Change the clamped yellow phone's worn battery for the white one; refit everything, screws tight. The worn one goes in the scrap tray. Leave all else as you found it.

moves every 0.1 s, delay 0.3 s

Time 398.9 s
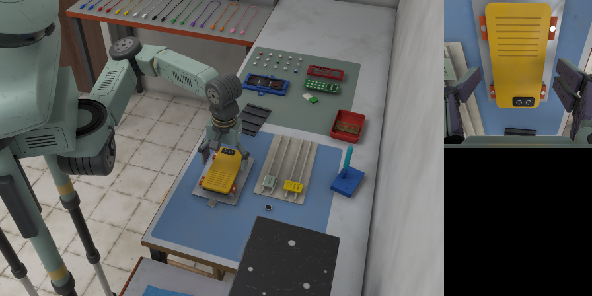C544 R500714463500600500405500533100e432665520

R500470500e495471493
R500479500
R500488500
R500495500
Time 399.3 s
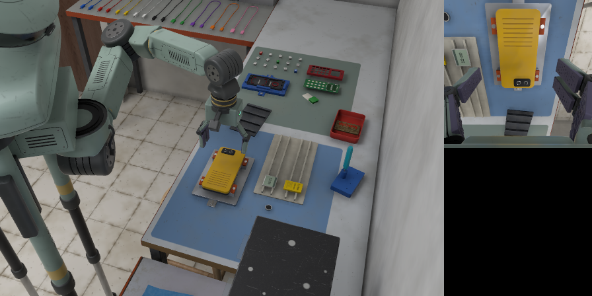C544 R500698463500600500405500533100e430651518

hold
R500500500
hold
hold
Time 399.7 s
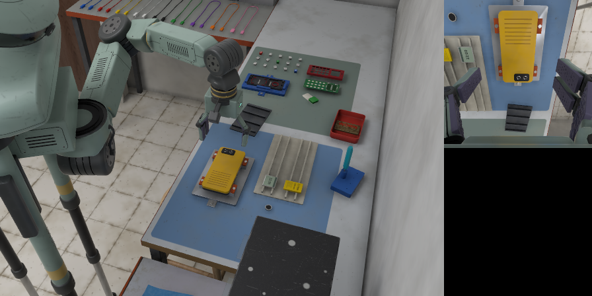C544 R500695463500600500405500533100e430650517

hold
hold
hold
hold
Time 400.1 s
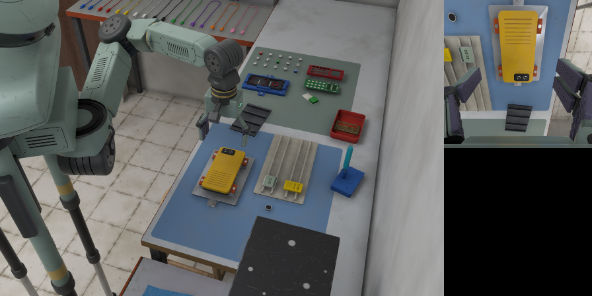C544 R500695463500600500405500533100e430650517

hold
hold
hold
hold
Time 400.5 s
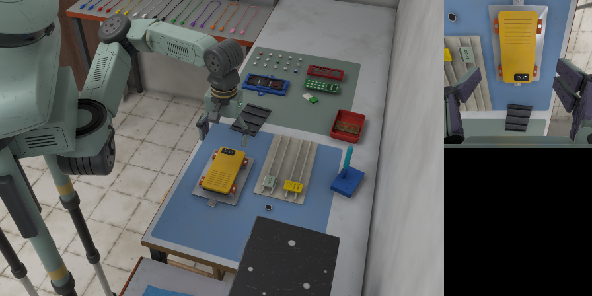C544 R500695463500600500405500533100e430650517

done
